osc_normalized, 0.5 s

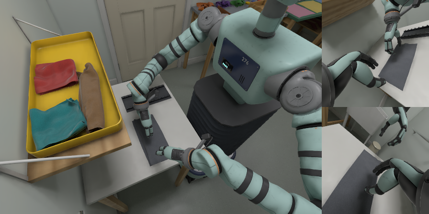R 472 -6 58, -4 -1 -100, 19 98 -2, 44, tips 13 11 104, 18 67 105, 3 68 105. L 448 149 109, -3 -31 -95, -84 52 -14, 40, tips 13 -13 104, 18 -65 105, 3 -66 105. Base. Camera 583 335 709, -26 -53 -80, -91 41 3

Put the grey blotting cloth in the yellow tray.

[-0.044, 0.113, -0.022, 0.025, -0.028, 0.269, -0.09, 0.000, 0.000, 0.000, 0.000, 0.000, 0.000, 0.000, 0.000, 0.000, -0.070, 0.029, 0.020, -0.056, -0.023, -0.088, 0.00, 0.000, 0.000, 0.000, 0.000, 0.000, 0.000, 0.000, 0.000, 0.000, 0.000, 0.000, 0.000]
